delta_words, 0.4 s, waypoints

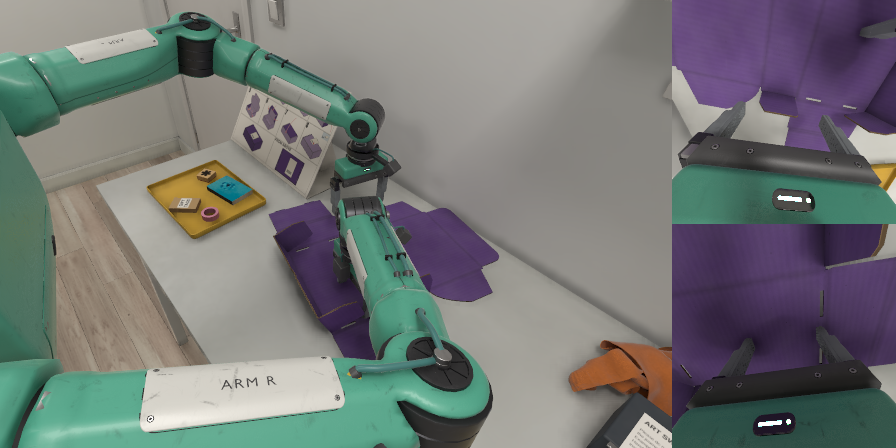R 53 646 524, 0 100 0, 47 0 -88, 92. L 66 570 736, 0 100 -1, -88 -1 -47, 110. Base. Camera 660, 1 65 76, 100 -2 0

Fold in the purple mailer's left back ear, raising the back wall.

R down 14 near 2 tipnear 1 open 1 L left 10 down 25 near 5 tipaway 0 B500501500
